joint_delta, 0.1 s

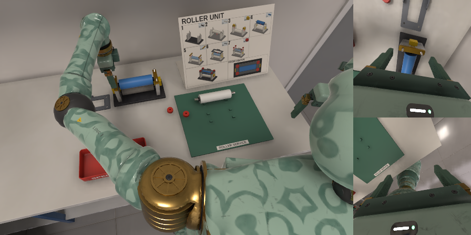R joints 108 49 -87 132 -115 115 -130, 350 -177 1067, 0 0 -100, -9 -100 0, 110. L joints 81 58 -62 62 118 -122 -30, 534 516 996, -1 0 -100, 96 29 -1, 95. Torso joints 329. Base. Camera -5 225 1584, 52 3 -85, 7 -100 0

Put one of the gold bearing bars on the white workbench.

L480498504498482527483502 B500500500
